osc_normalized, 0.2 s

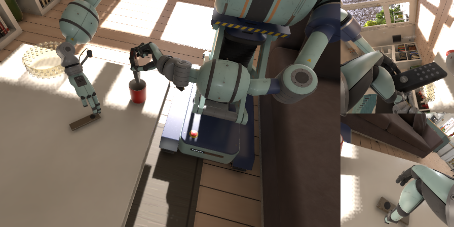R 371 -545 90, 8 -2 -100, 65 76 4, 84, tips 15 -3 125, 24 96 126, 6 97 125, -10 41 66. L 260 -380 271, 6 -90 -43, 96 17 -23, 46, tips 15 -14 124, 24 -76 125, 6 -76 125, -10 -42 56. Camera 799 -153 761, -57 -8 -82, -23 97 7

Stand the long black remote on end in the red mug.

[0.000, 0.000, 0.000, 0.000, 0.000, 0.000, -0.76, 0.000, 0.000, 0.000, 0.000, 0.000, 0.000, 0.000, 0.000, 0.000, 0.000, 0.000, 0.000, -0.151, -0.031, 0.012, -0.008, -0.170, -0.135, 0.34, 0.000, 0.000, 0.000, 0.000, 0.000, 0.000, 0.000, 0.000, 0.000, 0.000, 0.000, 0.000]
